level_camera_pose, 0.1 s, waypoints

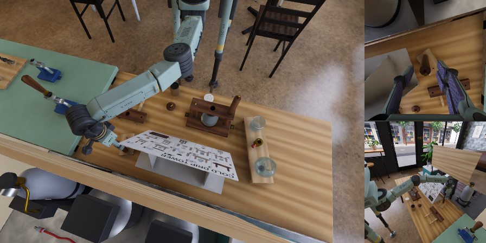R -306 694 197, 0 100 0, -85 0 53, 54. Base. Camera 843, -3 92 39, 100 3 0
R423674299500600500415500553054 B500500500

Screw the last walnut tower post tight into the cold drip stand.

R424681299
